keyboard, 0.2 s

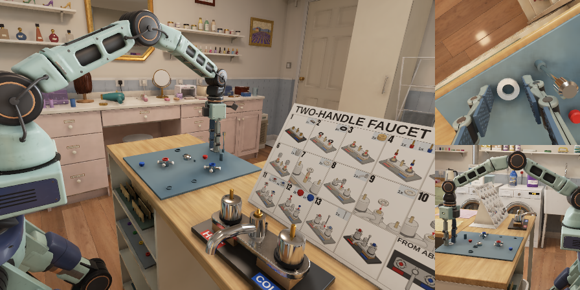R -2 331 1004, 1 100 0, 34 0 -94, 45. Base. Camera 362, 1 31 95, 100 -3 0

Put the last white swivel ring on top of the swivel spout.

> x21
